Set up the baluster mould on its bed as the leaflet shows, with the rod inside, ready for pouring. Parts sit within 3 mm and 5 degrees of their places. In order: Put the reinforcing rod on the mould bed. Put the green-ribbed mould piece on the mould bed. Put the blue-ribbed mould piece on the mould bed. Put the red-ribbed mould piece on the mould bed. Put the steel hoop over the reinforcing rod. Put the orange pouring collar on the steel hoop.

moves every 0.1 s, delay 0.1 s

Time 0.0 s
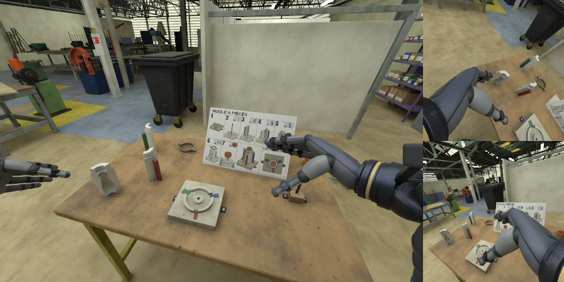C532 R535556316423557528510468594096t515488623i521606624m504606625r487607622l472604602e605608264 L402573329556562555582469451096t515512623i521394624m504394625r487393622l472396602e378601246 E515532

hold
Rm500498500
Ri498500500m500481499r500489501l500498501
Ri496500500m500456485r500458494l502476507
Ri495500500m502444462r502436467l506446496
Rm502458456r503448447l507438468
Ri498500500m502481468r502475456l504461454
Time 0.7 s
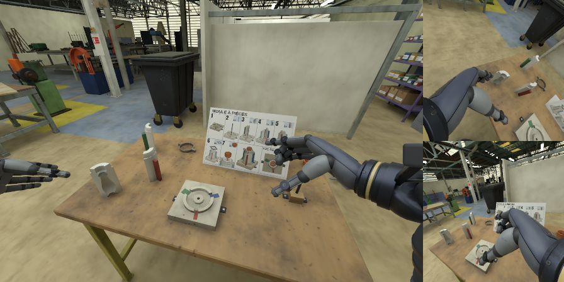C532 R535556316423557528510468594073t515488623i516605624m505548592r489543592l477551599e605608264 L402573329556562555582470451096t515512623i521394624m504394625r487393622l472396602e378601246 E515532

Rl502488462
Rm500499494l500500484
Rt500501500i499499500m500500495r500501495l501501494
R503500505500500501500t500509501i499491501
R508501514499501504500t500513501i500489501
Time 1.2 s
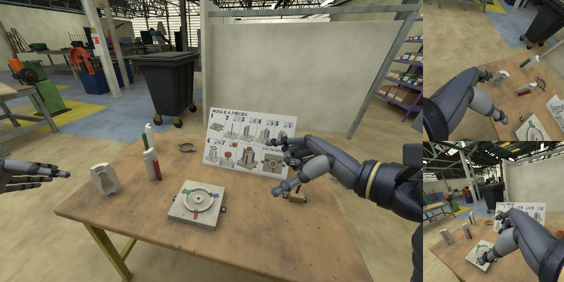C532 R535556317423557528510468594067t515490624i515602625m506543575r490540567l479539560e605609264 L402573329556562555582470451096t515512623i521394624m504394625r487393622l472396602e378601246 E515532

R513500523498503508500t500514499i500485496
R516498530498505511500t500512494i500487491
R523502531499507513500t500513486i501486483
R531509529499508513500t500511484i501489486
R537517524500507511500t501511488i501490492
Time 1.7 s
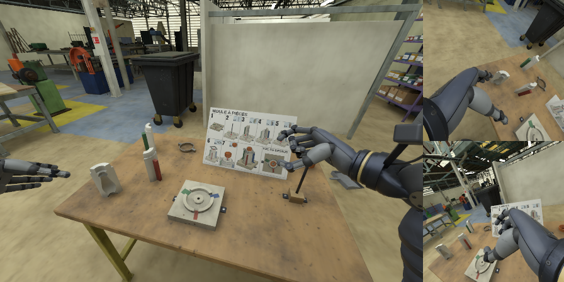C532 R546557332416541534525474593033t516513612i516578610m506543574r490540567l479539559e602615259 L402573329556562555582469451096t515512623i521394624m504394625r487393622l472396602e378601245 E515532

R541523517502506508500t501512494i501490498
R543527513502504505500t501510498i500495500
R543528511502503502500t501504499i501495500
R542527509e503507478
R542527509500500499500t500499500e504504484
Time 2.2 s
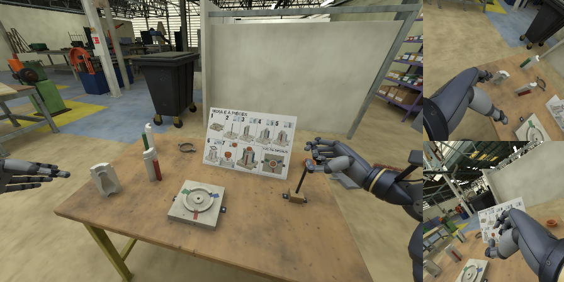C532 R569571340415533541534474591017t517524606i517569608m506543574r490540567l479539559e603622245 L402573329556562555582469451096t515512623i521394624m504394625r487393622l472396602e378601246 E515532

R541528510499499498500i500499500
R541528511498499498500t500503500
R542527512497498497500t500501499i500497499r500500499
R541527513496498496500t500506498i501493497m500500497r500500497l500500498
R539527516493498495500t500501500i500498500m501500500r500500499l500499500
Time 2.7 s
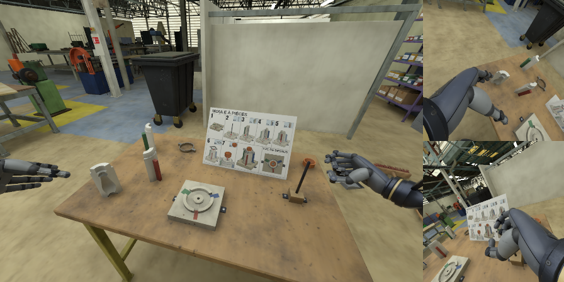C532 R592586347415539537530477593013t517526605i518565607m506543573r490540566l479539559e608619242 L402573329556562555582469451096t515512623i521394624m504394625r487393622l472396602e378601246 E515532

R537527519491497495500i499502501m500500501l500500501
R532529524489498494500r500500501
R524531529486499494500
R510530528487500495500i500501500
R494527523490501496500
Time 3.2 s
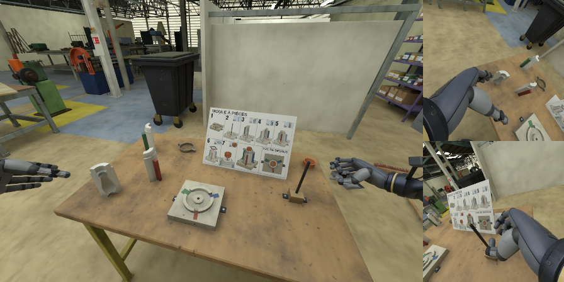C532 R606603359418553524524494597014t517526606i517567608m506543574r490540566l479539560e612608255 L402573329556562555582470451096t515512623i521394624m504394625r487393622l472396602e378601245 E515532

R486522516493501498500
R485515509497501499500
R490509504
hold
hold
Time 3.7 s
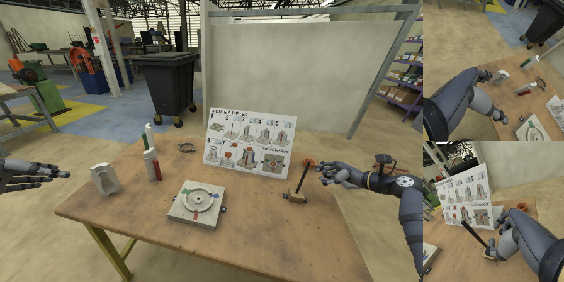C532 R601610364420556521525500597014t517526606i517567608m506543574r490540566l479539560e610609258 L402573329556562555582470451096t515512623i521394624m504394625r487393622l472396602e378601246 E515532

hold
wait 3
R492503499
R484507499
R482509499
R483508501
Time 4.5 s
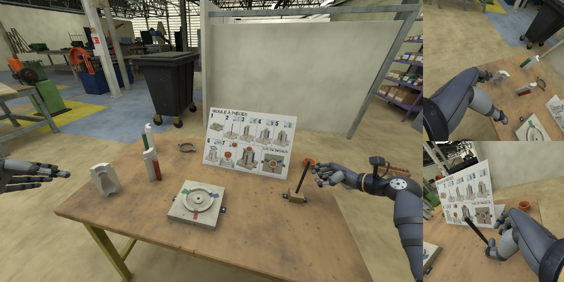C532 R596613364420556521525500597014t517526606i517567608m506543574r490540566l479539560e608612257 L402573329556562555582469451096t515512623i521394624m504394625r487393622l472396602e378601246 E515532

R484509502499499500500
R485509503
R487509503500500500500
R489508503
R494504502
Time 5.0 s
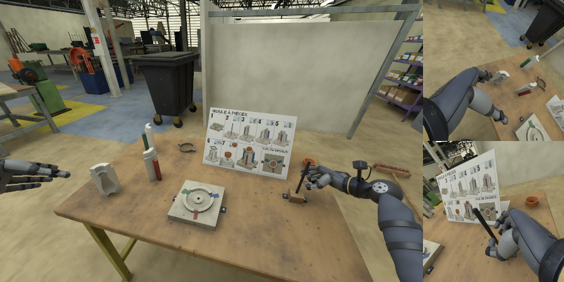C532 R588618365420556520525500597014t517526606i517567608m506543574r490540566l479539560e604615257 L402573329556562555582469451096t515512623i521394624m504394625r487393622l472396602e378601246 E515532

hold
hold
Rt500504500i500496500
Rt501505500i501495500
hold
Ri500495500
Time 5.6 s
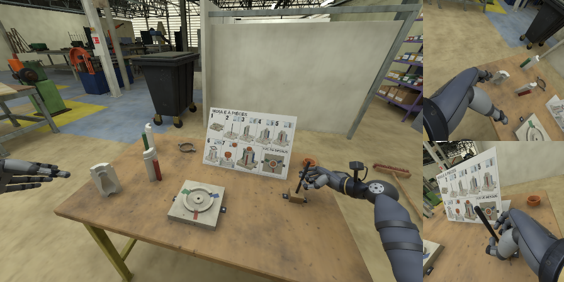C532 R588618365420556520525500597008t518530606i518563608m506543574r490540566l479539560e604615257 L402573329556562555582469451096t515512623i521394624m504394625r487393622l472396602e378601246 E515532

Ri500495500
Rt500502500i500495500
Rt500503500i501495500
Rt500504500i501495500
Ri501495500
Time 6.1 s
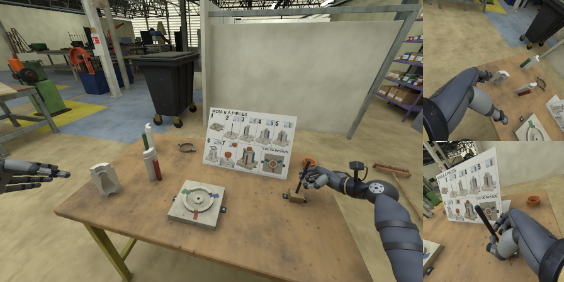C532 R588618365420556520525500597001t518534606i519557608m506543574r490540566l479539560e604615257 L402573329556562555582469451096t515512623i521394624m504394625r487393622l472396602e378601246 E515532

Rt500499500i500499499
Rt500501499i500498498m500500499r500500499l500500499
Rt500503498i500497497m500500497r500500497l500500497
Rl501500497
Rt500504499i500496499m500500497r500500497
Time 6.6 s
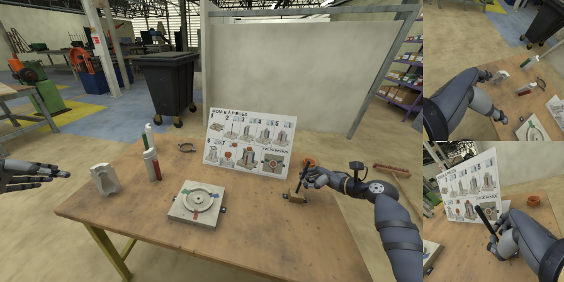C532 R588618365420556520525500597000t518534606i519555607m506543572r490540563l479539557e604615257 L402573329556562555582469451096t515512623i521394624m504394625r487393622l472396602e378601246 E515532

Rt500503499m500500497r500500497l501501498
Ri501496499m500500497l500500498
Rm500500497r500500497l500500498
R500499500i501496498m500500497r500501497l500500498
R500491500
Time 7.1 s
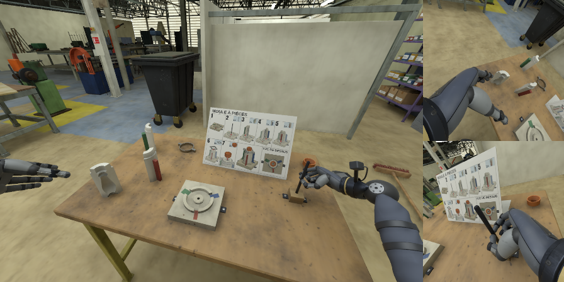C532 R588618365420556520525500597000t518534606i519555608m506543567r490540560l479540554e604615257 L402573329556562555582469451096t515512623i521394624m504394625r487393622l472396602e378601246 E515532

R500481499m500501497l500501498
R500476499
R498475499t501504498r500501499
R487478499500497498500
R473482498499494495500
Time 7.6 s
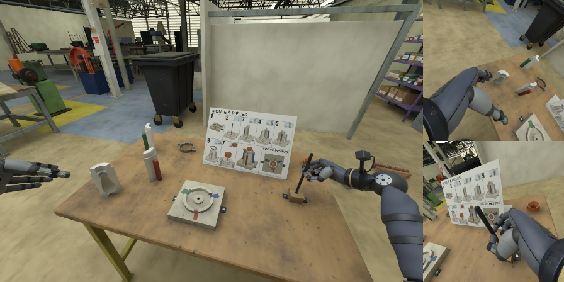C532 R585606365420557519523500597000t518534606i519555608m506544564r490541558l478541553e606611259 L402573329556562555582470451096t515512623i521394624m504394625r487393622l472396602e378601246 E515532

R459486498499493494500
R451488496499493494500
R447491495499493495500
R445493495500493495500
R445495495500492494500
